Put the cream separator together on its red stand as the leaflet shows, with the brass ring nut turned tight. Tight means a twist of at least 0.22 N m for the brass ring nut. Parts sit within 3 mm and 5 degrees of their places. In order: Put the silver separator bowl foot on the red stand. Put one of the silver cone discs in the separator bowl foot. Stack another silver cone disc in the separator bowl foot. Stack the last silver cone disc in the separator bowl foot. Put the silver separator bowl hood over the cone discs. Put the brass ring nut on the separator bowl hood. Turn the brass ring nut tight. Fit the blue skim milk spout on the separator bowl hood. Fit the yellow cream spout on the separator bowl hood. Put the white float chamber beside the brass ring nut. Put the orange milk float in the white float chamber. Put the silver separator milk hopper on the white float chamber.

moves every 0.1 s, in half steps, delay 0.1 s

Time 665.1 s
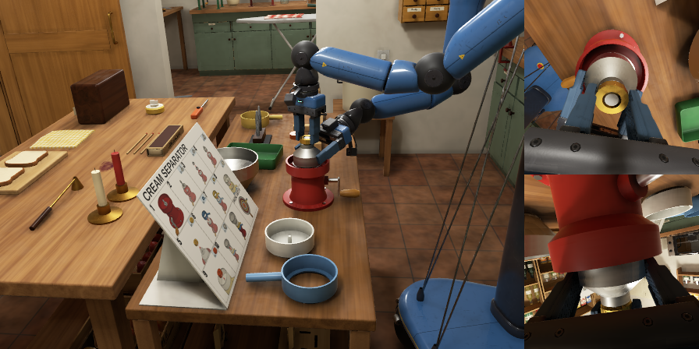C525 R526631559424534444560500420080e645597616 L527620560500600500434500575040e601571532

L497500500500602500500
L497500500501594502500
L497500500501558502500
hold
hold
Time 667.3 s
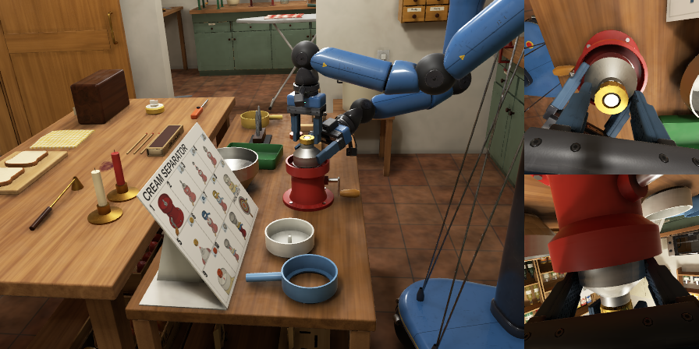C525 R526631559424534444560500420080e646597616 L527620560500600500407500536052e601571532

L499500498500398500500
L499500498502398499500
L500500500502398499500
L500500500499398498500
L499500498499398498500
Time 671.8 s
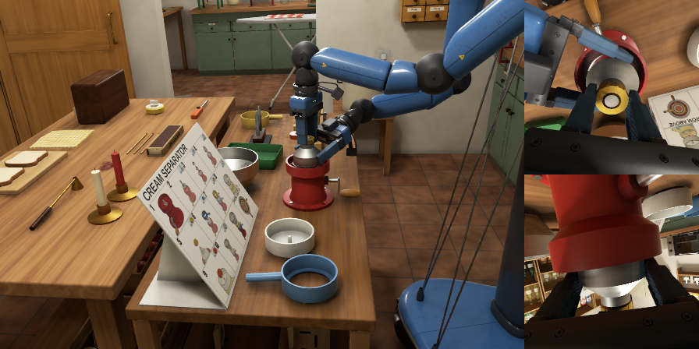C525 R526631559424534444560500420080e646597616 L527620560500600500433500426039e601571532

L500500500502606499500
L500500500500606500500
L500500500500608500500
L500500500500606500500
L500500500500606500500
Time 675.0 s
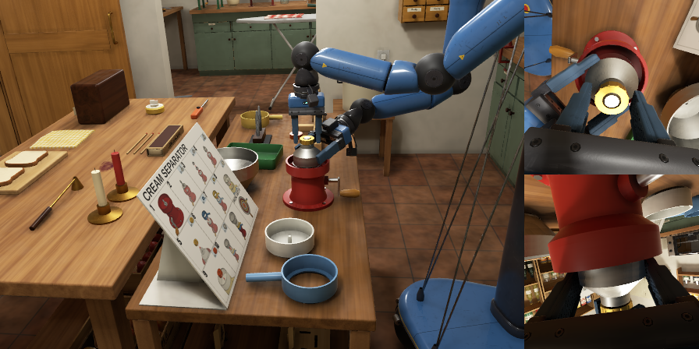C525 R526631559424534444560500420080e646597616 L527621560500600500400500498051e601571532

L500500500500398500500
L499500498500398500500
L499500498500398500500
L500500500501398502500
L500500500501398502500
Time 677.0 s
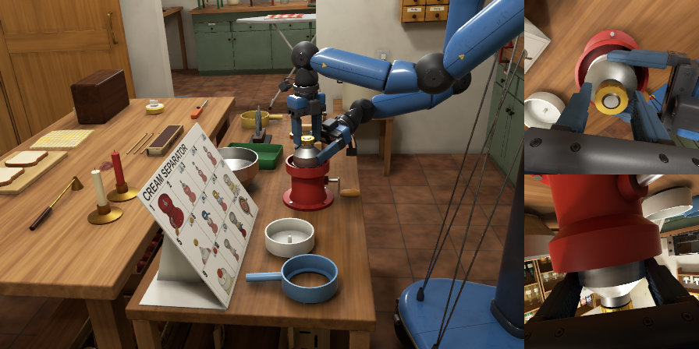C525 R526631559424534444560500420080e646597616 L527621560500600500588500548051e601571532

L500500500500500500460
L500500500500500500460
L500500500500500500460
hold
hold
L500500500502500499462
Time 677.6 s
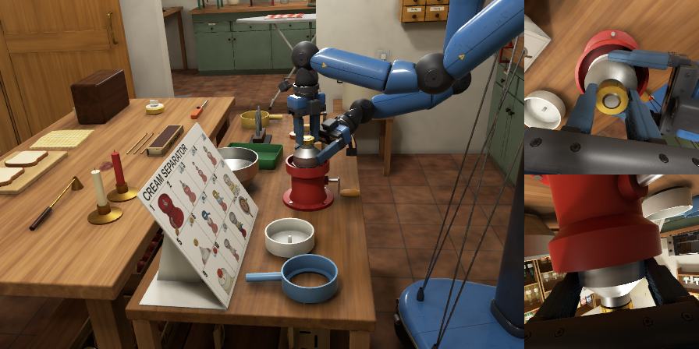C525 R526631559424534444560500420080e646597616 L527621560500600500587500548039e601571532

L500500500500508500500
L500500500500546500500
L500500500500586500500
L499500498500604500500
L499500498500606500500
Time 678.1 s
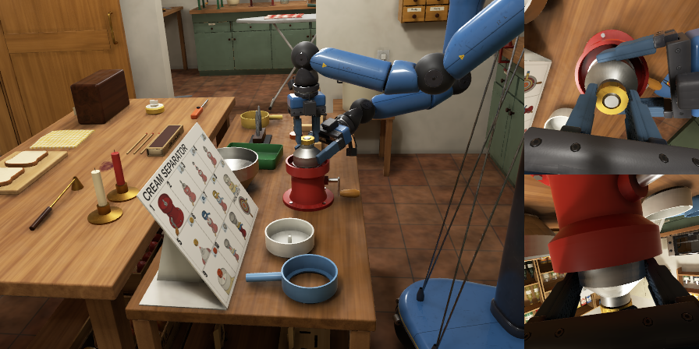C525 R526631559424534444560500420080e646597616 L527621560500600500600500506038e601571532

L499500498500606500500
L499500498500606500500
L499500498500606500500
L500500500500606500500
L500500500500606500500
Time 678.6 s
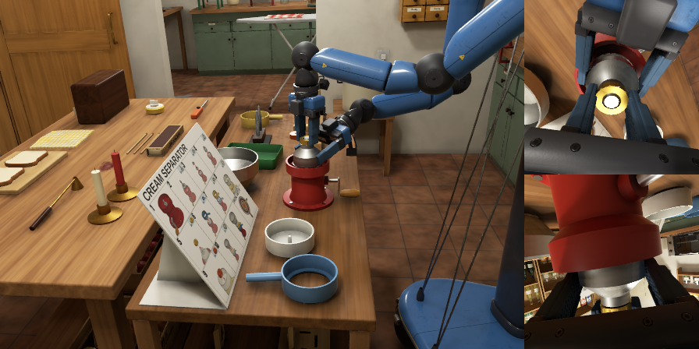C525 R526631559424534444560500420080e645597616 L527621560500600500557500418038e601571532

L500500500500606500500
L500500500500608500500
L500500500500608500500
L500500500500606500500
L498500501500606500500
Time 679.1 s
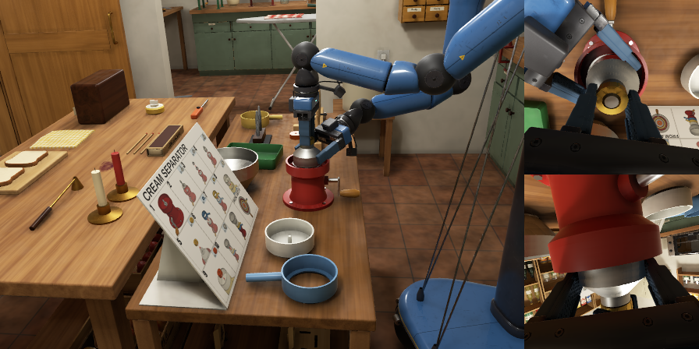C525 R526631559424534444560500420080e646597616 L527621560500600500459500409038e601571532

L498500501500606500500
L500500500500606500500
R502506496 L500500500500606500500
L500500500500606500500
L500500500500608500500
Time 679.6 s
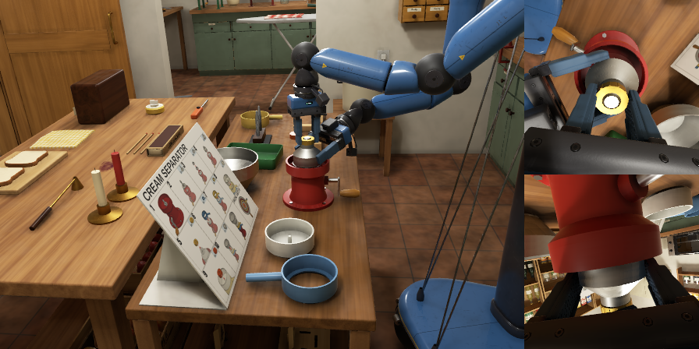C525 R526631559424534444559500420080e646597616 L527621560500600500401500488038e601571532

L500500500500608500500
L500500500500606500500
L500500500500606500500
L500500500500606500500
L500500500500606500500
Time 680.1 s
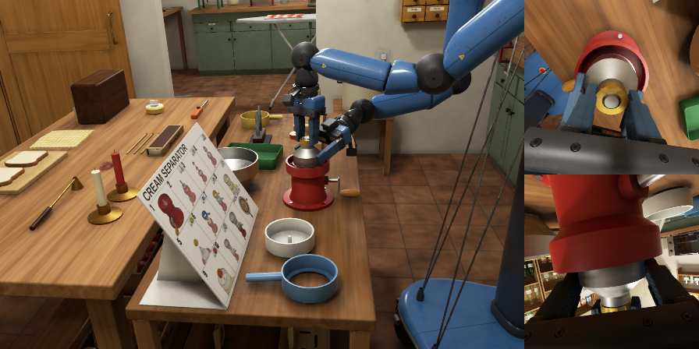C525 R526631559424534444560501420080e646597616 L527621560500600500438500579038e601571532

L500500500502606499500
L500500500502600499500
L500500500501562502500
hold
hold
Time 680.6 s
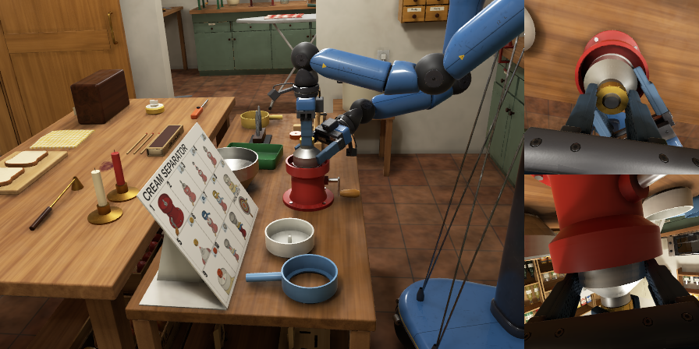C525 R526631559424534444559501420080e646597616 L527621560500600500512500599038e601571532

hold
L500500500500500500513
hold
hold
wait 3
L499500498500476500500
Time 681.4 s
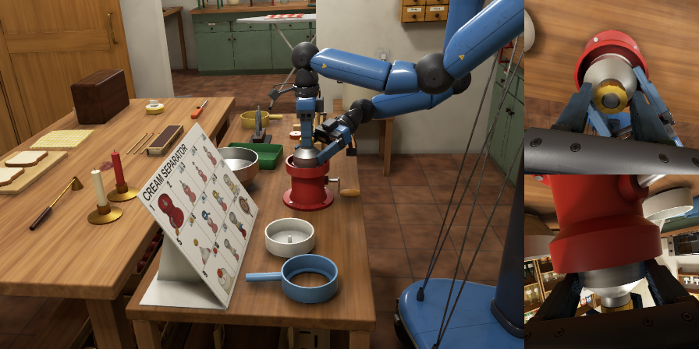C525 R526631559424534444559501420080e646597616 L527621560500600500512500599051e601571532

L499500498500434500500
L500498497500408500500
L502498499500400500500
L500500500500398500500
L500502500500398500500
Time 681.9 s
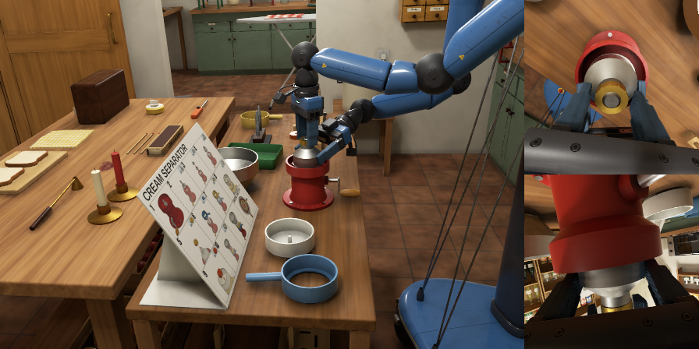C525 R526631559424534444560501420080e646597616 L527621560500600500452500588051e601571532

L499500498500398500500
L499500498500398500500
L499500498501398502500
L500500500501398502500
L502500499502398499500
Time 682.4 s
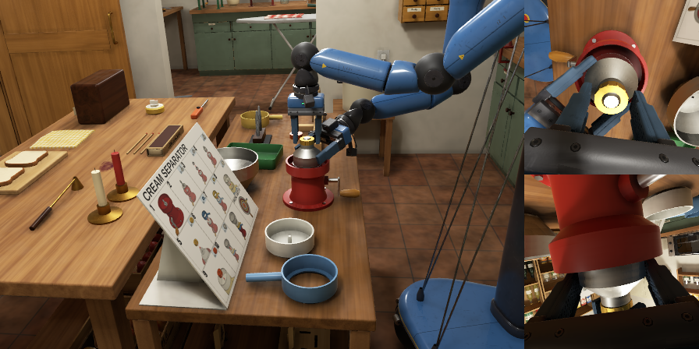C525 R526631559424534444560501420080e646597616 L527621560500600500400500508051e601571532

L502500499502398499500
L499500498500398500500
L499500498500398500500
L500498500500398500500
L500500500500398500500
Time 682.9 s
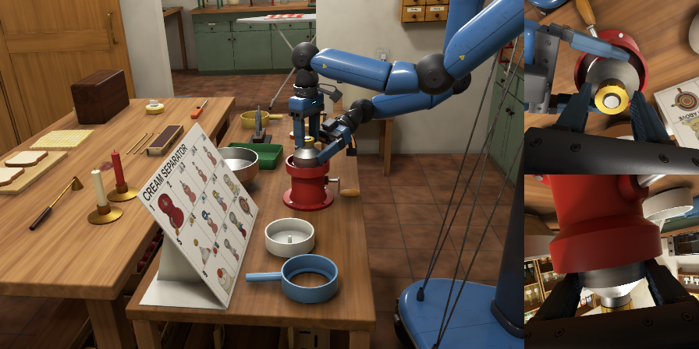C525 R526631559424534444560501420080e646597616 L527621560500600500438500421051e601571532

L499500498500398500500
L499500498502398499500
L500500500502398499500
L502500499500398500500
L502500499500398500500
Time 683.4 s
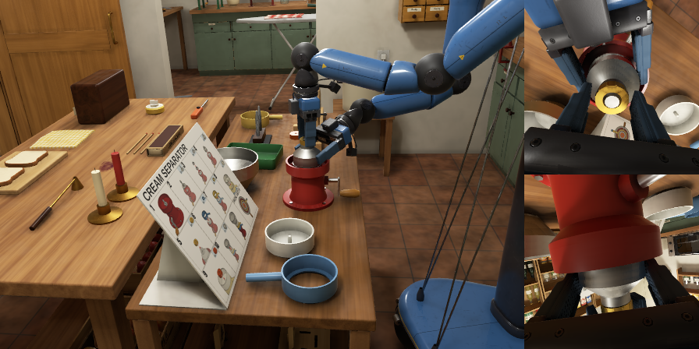C525 R526631559424534444560501420080e646597616 L527621560500600500532500405051e601571532

L499500498500398500500
L499500498500398500500
L499498498500398500500
L500500500500398500500
L500500500500398500500
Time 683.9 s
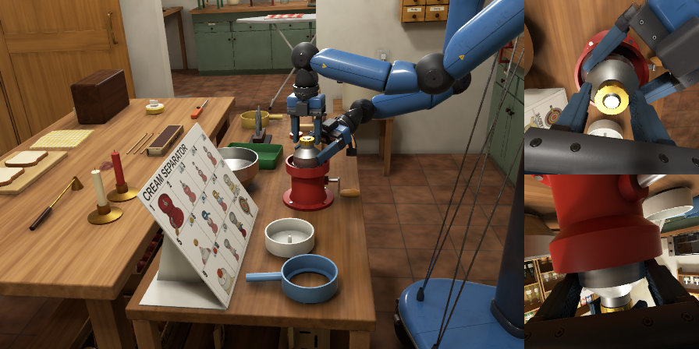C525 R526631559424534444560501420080e646597616 L527621560500600500597500474051e601571532

L500500500500410500500
L499498498500430500500
L499500498500454500500
L500500497501480502500
hold
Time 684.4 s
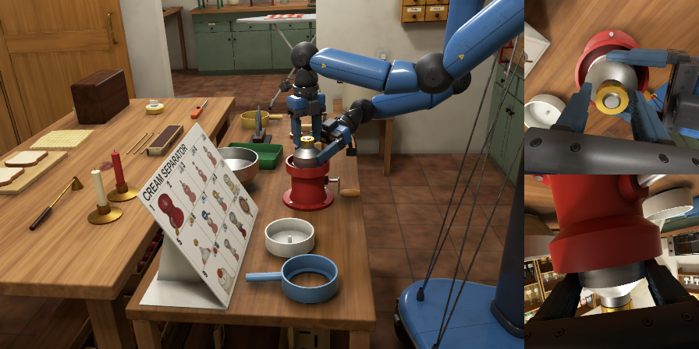C525 R526631559424534444560501420080e646597616 L527621560500600500589500546051e601571532

L500500500
L500500500500500500460
L500500500500500500460
L500500500500500500460
L499500498500500500460
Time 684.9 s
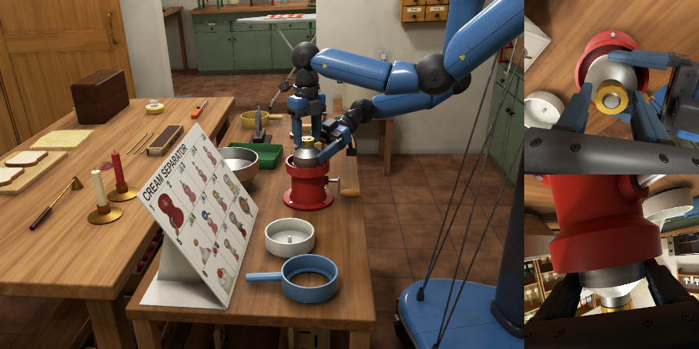C525 R526631559424534444560501420080e646597616 L527621560500600500588500548043e601571532

L500500500500500500490
L500500500500500500490
L500500500500524500490
L499500498500564500500
L499500498500590500500
L499500498500596500500
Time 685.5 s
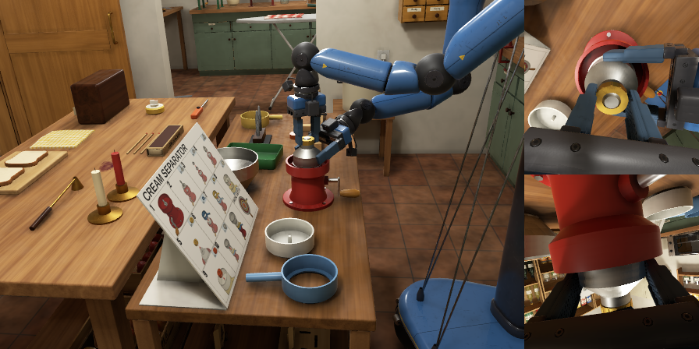C525 R526631559424534444559501420080e646597616 L527621560500600500596500527039e601571532

L499500498500596500500
L499500498500598500500
L499500498500598500500
L499500498500598500500
L499500498501598502500
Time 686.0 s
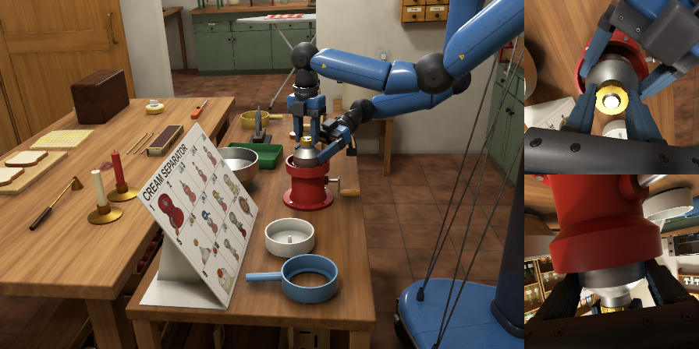C525 R526631559424534444559501420080e646597616 L527621560500600500579500438039e601571532

L499500498501598502500
L499500498501598502500
L500500500500598500500
L500500500500598500500
L500500500500598500500
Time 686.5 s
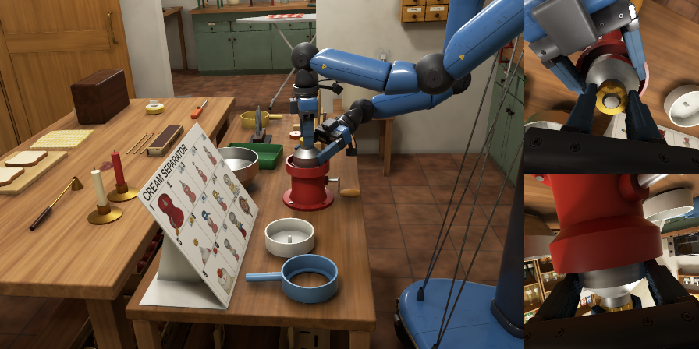C525 R526631559424534444559501420080e646597616 L527621560500600500496500400039e601571532

L500500500501598502500
L500500500501598502500
L499500498500598500500
L499500498500598500500
L500500497500590500500
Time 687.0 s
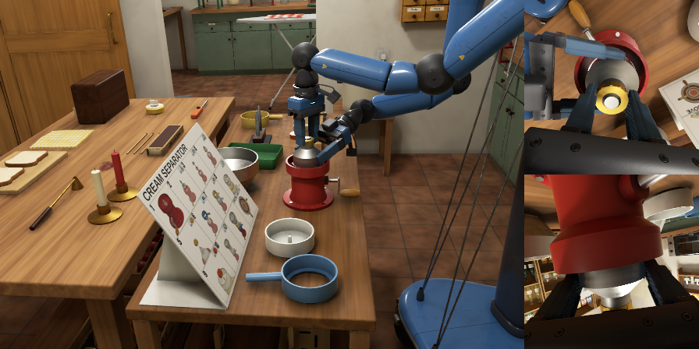C525 R526631560424534444559501420080e646597616 L527621560500600500417500444039e601571532

L500500497500574500500
L500500497500558500500
L500500500498544501500
L500500500498530501500
hold
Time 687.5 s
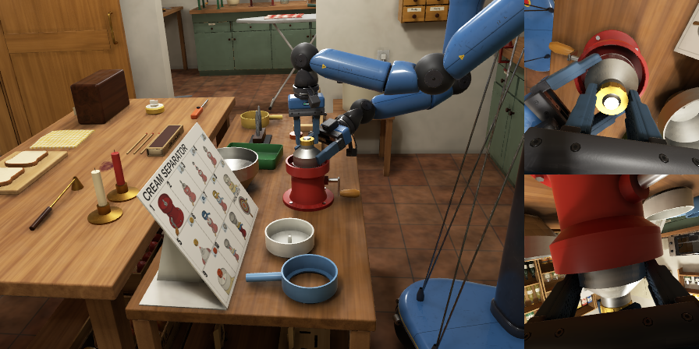C525 R526631560424534445559500419080e646597616 L527621560500600500400500506039e601571532

hold
hold
R505498497499496498515 L500500500500504500513
R505496497
hold
hold
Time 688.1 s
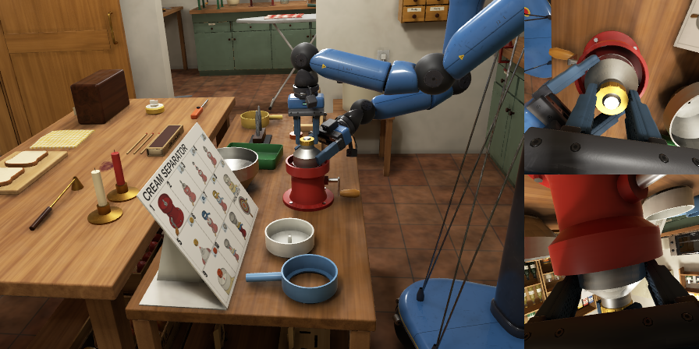C525 R526631559424534445558500419079e646597616 L527621560500600499401501511039e601571532

R503496498500496500500 L500498500501502502500
hold
hold
hold
hold
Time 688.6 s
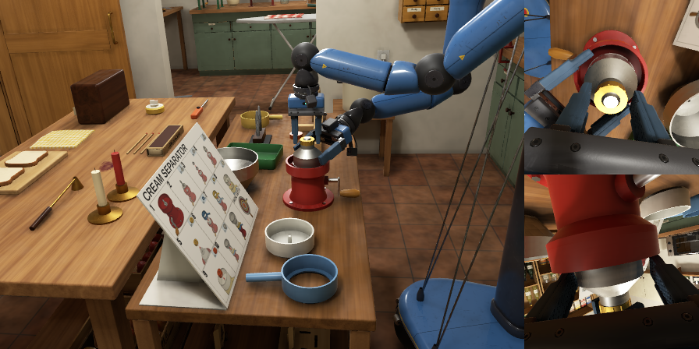C525 R527631559425534444560500420094e646597616 L527621560500600500401500512052e601571532

hold
R510494507 L502486499
R524488517 L502472499
R541482530 L502460496
R552476539 L502456486500498500477
R554474538 L503466466502490499500
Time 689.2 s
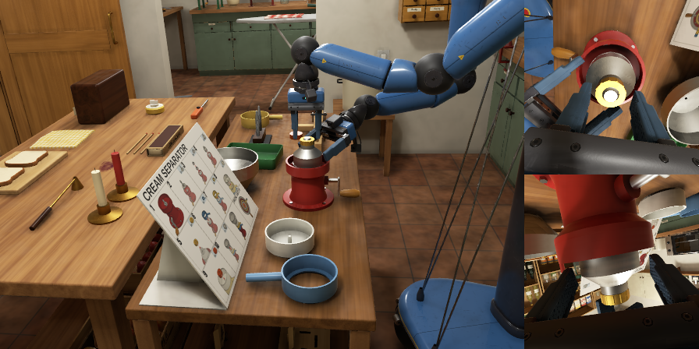C525 R531629563425535443560500420094e652597618 L527616560500600500401500512052e601571532

R555476532500500500460 L503484446502482499500
R560480519500500500460 L503498439503474500500
R565482508500500500460 L504506440503466500500
R554488501 L504510448503464500500
R538492498500500500460 L504510453503464500500
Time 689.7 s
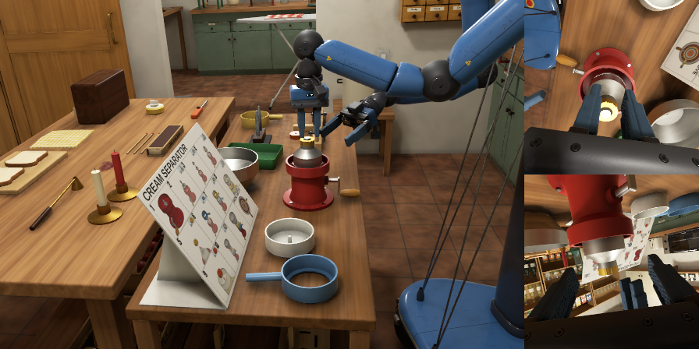C525 R548622570425535444560500420083e670594622 L527612546499600502400500492029e602574525

R518496497500500500460 L501510457503464500500
L500512456504464499500
L502514454503464500500
R500500500 L502514454503464500500
L502514454504464502500
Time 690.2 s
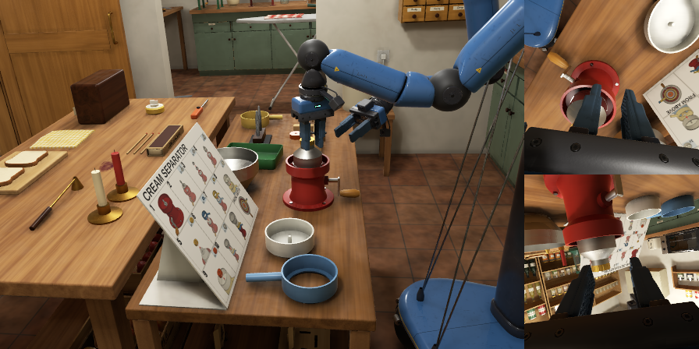C525 R553621570425535444560500420040e674592624 L528615533498600505409500458029e606578518

L503514456502464503500
L503514456502464503500
R500500500 L500514456502464503500
L501516457501464502500
L501514457501464502500
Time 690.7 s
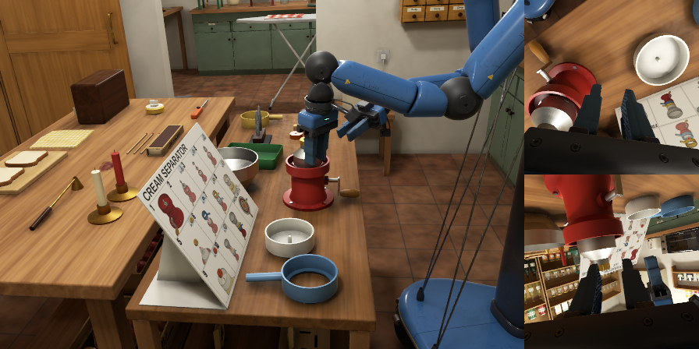C525 R553621570425535444560500420029e674592624 L528619521493600507430500429029e610581512

L500514456502464503500
L502516454502464503500
L502516454502466503500
L500516456501466504500
L503516456500464503500
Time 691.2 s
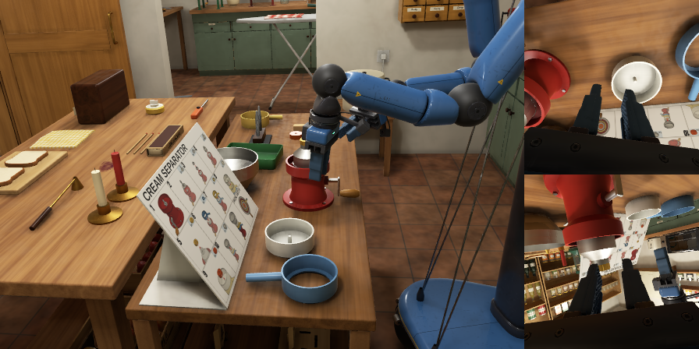C525 R553621570425535444560500420029e674592624 L529624508488599506458500409029e613583508

L503516456500464503500
L500516456501464504500
L502516454501464504500
L502516454501464504500
L502518454500464503500
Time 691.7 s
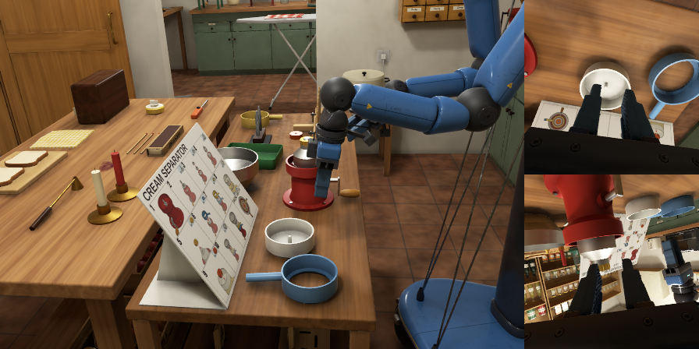C525 R553621570425535444560500420029e674592624 L529628496484599501492500400029e617585504

L502516454500464503500
L502516454498464504500
L503516456498464504500
L503516456500464503500
L502518454498464504500
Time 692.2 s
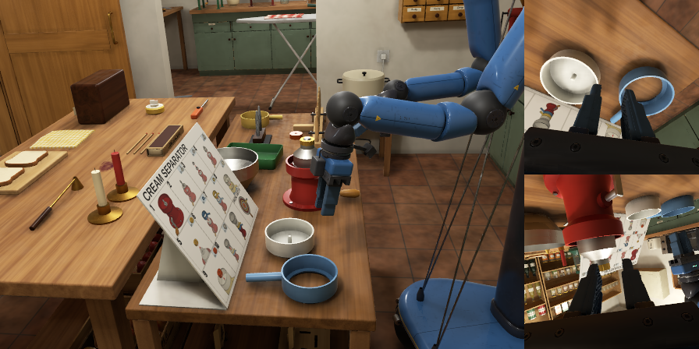C525 R553621570425535444560500420029e674592624 L530633483481598495527500404029e618586501

L502518454498464504500
L505518455498464504500
L504516453498464504500
L504518450497464502500
L503518449497466502500
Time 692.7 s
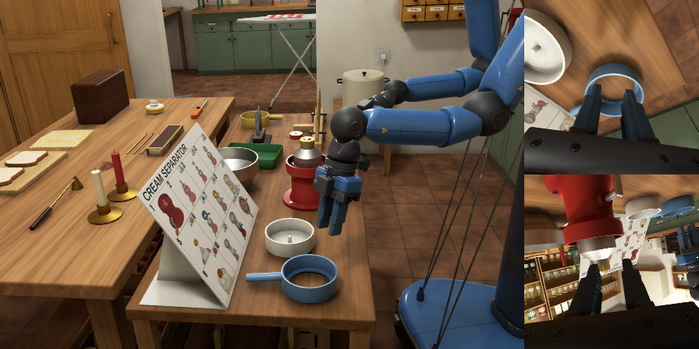C525 R553621570425535444560500420029e674592624 L530639470481597487559500419029e619586498

L504522440498470504500
L505526435497474502500
L504522448498484501500
L503514466500494500500
L503506483500498500500
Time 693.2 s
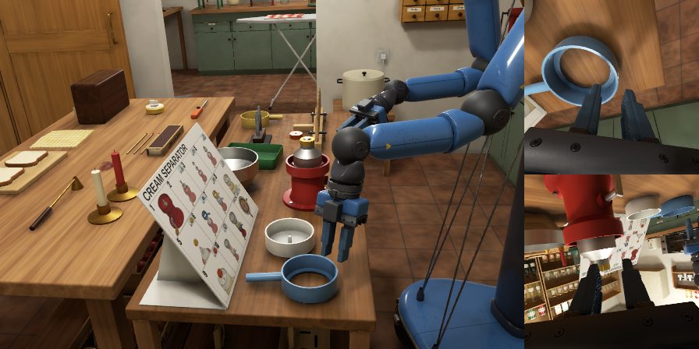C525 R553621570425535444560500420029e674592624 L531645454484597480578500437029e616583493

hold
hold
hold
hold
hold
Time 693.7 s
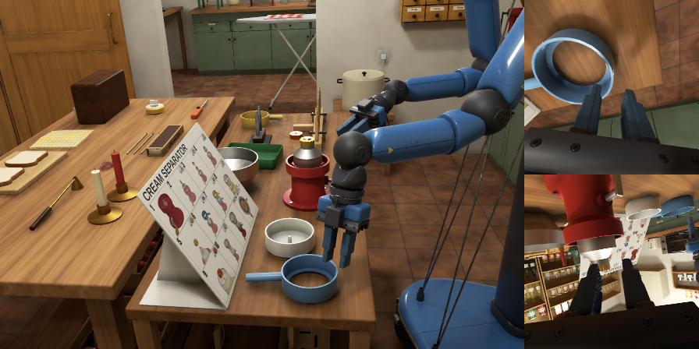C525 R553621570425535444560500420029e674592624 L532646452484597480579500438029e615583492

L499510498
L496520498
L494532495
L493544490
L493542490
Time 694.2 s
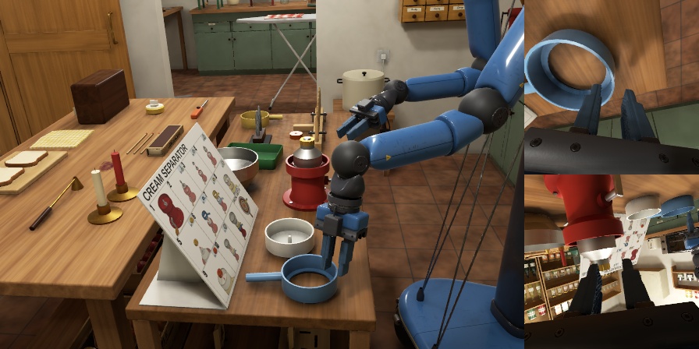C525 R553621570425535444560500420029e674592624 L531652451484597480578500438029e614582492

L494532492
L498522497
L499512498
hold
hold
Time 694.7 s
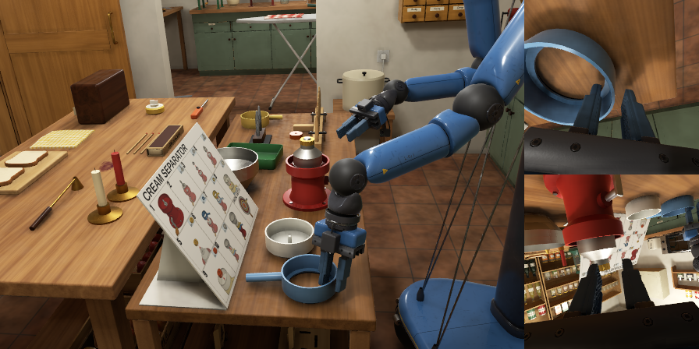C525 R553621570425535444560500420029e674592624 L529659450484597480579500438029e610579490

L500500500
hold
L500500500500500500472
hold
hold
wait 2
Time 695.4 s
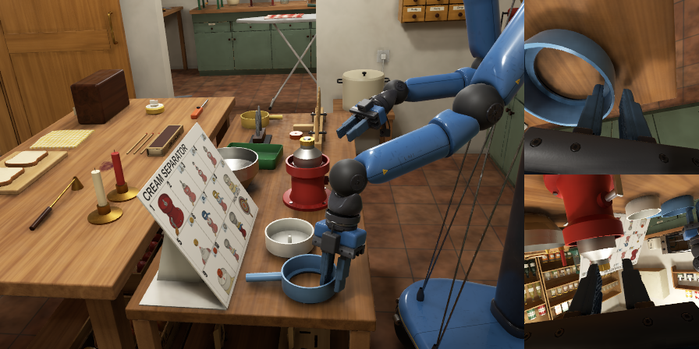C525 R553621570425535444560500420029e674592624 L529659450484597480579500438016e610579490

hold
L500498500
L500490500
L500478500
L500462500
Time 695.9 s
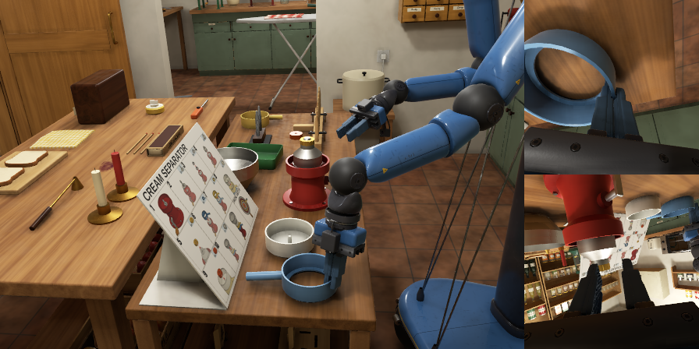C525 R553622570425535444560500420029e674592624 L529657450484597480578500438005e610579490

L500446500
L500438500
L501442502
L501456502
L498472501
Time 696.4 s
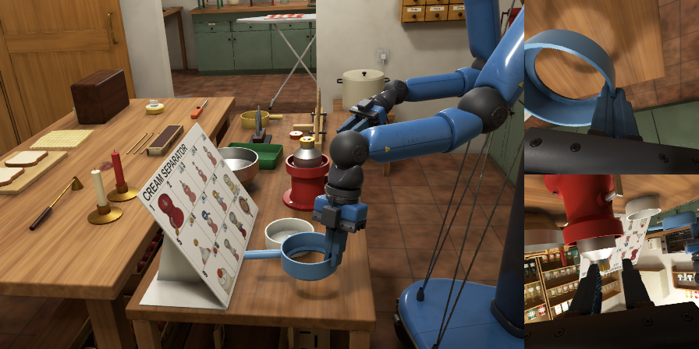C525 R553621570425535444560500420029e674592624 L530643450484597480578500438005e613581491

hold
L500496500
hold
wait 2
B499496502
B498488506
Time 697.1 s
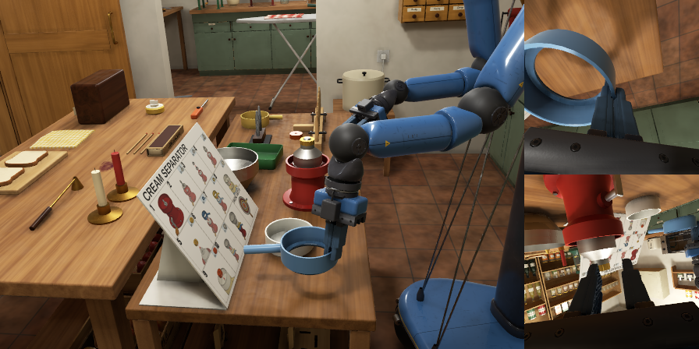C525 R553621570425535444560500420029e674592624 L529641450484597480579500438005e613581491

B498479511
B497470514
L500494507498500501500 B496463517
B495457520
B495453523
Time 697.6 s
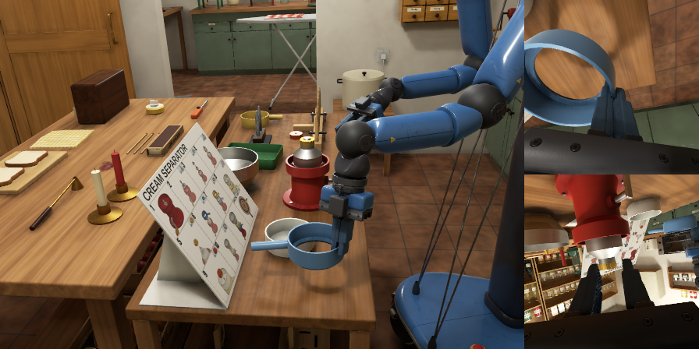C525 R553621577428535441563500423029e671592637 L535641456485597479581500442005e616581501

B494449525
B494447526
B494445526
B495446526
B495448525
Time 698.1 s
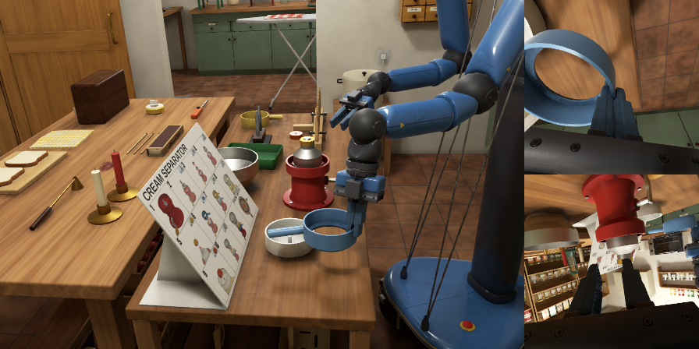C525 R551621594434535434571500429029e663592665 L545641472487597478586500450005e622581525

B495451524
B495455522
B495461519
B496468516
L500500497 B497475512
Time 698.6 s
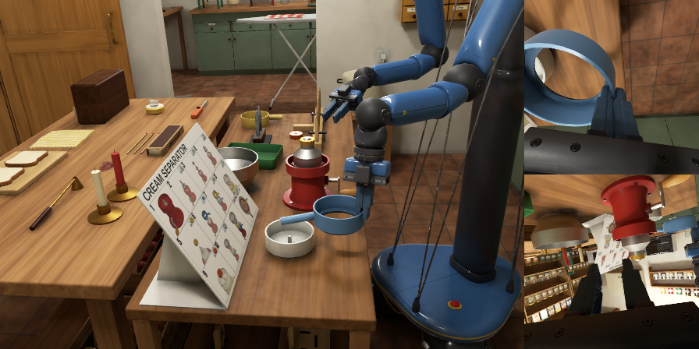C525 R548622611440535428577500436029e653592691 L552640488489597476591500458005e625581547

B498483508
B499492504
hold
hold
hold
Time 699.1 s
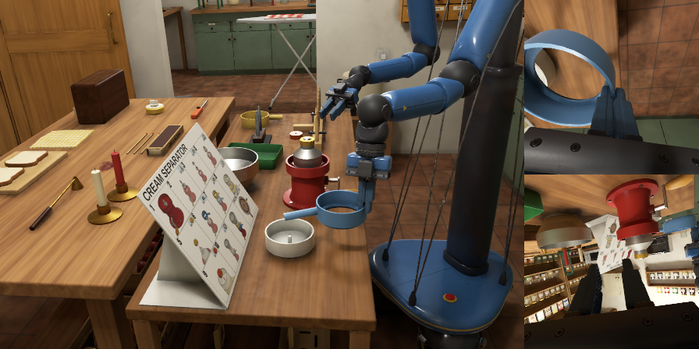C525 R547622615442535426578499438029e650592698 L554640493490597476592500460005e625581554

hold
hold
R499500506 L500494503 B500500500
R495502513 L500484503500502500500
R490504527502502499500 L500472500500504500500
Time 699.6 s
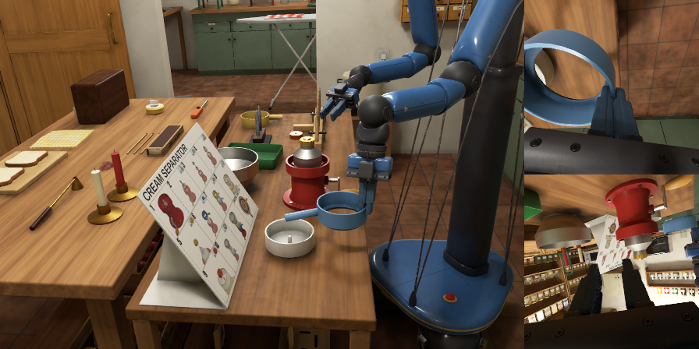C525 R547621615442535426578500438029e650592698 L554640493490597476592500460005e625581554

R478508552503508498500 L497458502500514500500
R467512575507514495500 L494444509500524500500
R463514586510522490500 L490444514501532502500
R462516588512528489500 L488452518500536500500
R466518586512530486500 L487456519500536500500
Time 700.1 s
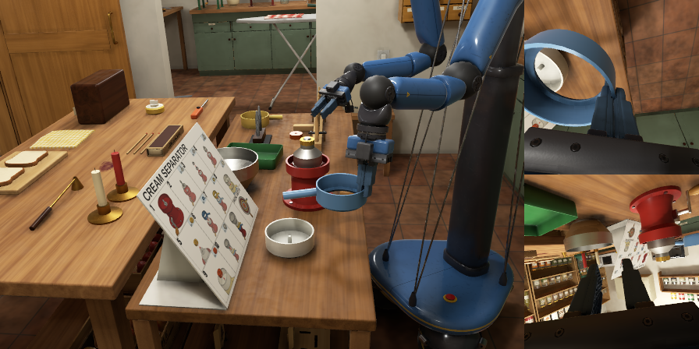C525 R540624631436541435572500430029e653592692 L553628494486597478583500445005e626582554

R466516580513532484500 L483460522500536500500
R465514579511534485500 L483462524500536500500
R466514580511532485500 L481464526500536500500
R469514581510532483500 L478468531501536502500
R469514581510532483500 L477470533501534502500
